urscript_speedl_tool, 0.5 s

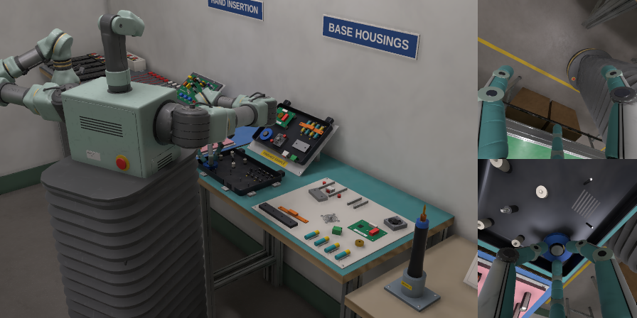R -128 897 1853, -1 100 0, -78 -1 -63, 32, tips 0 -26 146, 23 11 147, -18 10 147. L -609 670 1814, 0 100 0, 100 0 9, 142, tips 0 82 147, 71 -41 147, -71 -41 147. Base. Camera 1711, -1 44 90, 100 2 0

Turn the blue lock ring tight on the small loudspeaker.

speedl(in_tool([0.001, -0.001, 0.001, 0.00, 0.00, 2.07]), a=5) # right
rq_move(183) # right
set_thumb([0.000, 0.005, 0.003]) # right
set_index([-0.015, 0.006, -0.001]) # right
set_middle([-0.018, 0.031, -0.003]) # right
speedl(in_tool([0.000, 0.000, 0.000, 0.00, 0.00, 0.00]), a=5) # left
rq_move(0) # left
set_thumb([0.000, 0.000, 0.000]) # left
set_index([0.000, 0.000, 0.000]) # left
set_middle([0.000, 0.000, 0.000]) # left
set_base([0.000, 0.000, 0.000])
